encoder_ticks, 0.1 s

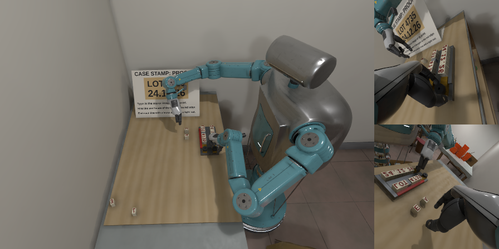R joints 83 33 -75 63 -69 82 109, 547 -181 107, -7 -4 -100, -15 99 -3, 22, tips 15 21 124, 15 73 125, 6 43 74. L joints 58 27 -79 127 33 -75 40, 354 -13 51, -1 0 -100, -60 80 1, 22, tips 15 -21 125, 15 -73 126, 6 -44 74. Torso joints 277. Base. Camera 513 650 925, -1 -70 -72, -100 3 -1
2997,2426,1191,2768,1260,2979,3283,22,15,21,124,15,73,125,6,43,74,2711,2359,1153,3495,2429,1199,2498,22,15,-21,125,15,-73,126,6,-44,74,277,0,0,2048

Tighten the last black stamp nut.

2997,2426,1191,2768,1260,2979,3283,22,15,21,124,16,73,125,6,43,74,2653,2287,1158,3515,2261,1003,2715,14,15,-27,125,15,-67,126,6,-44,74,277,0,0,2048
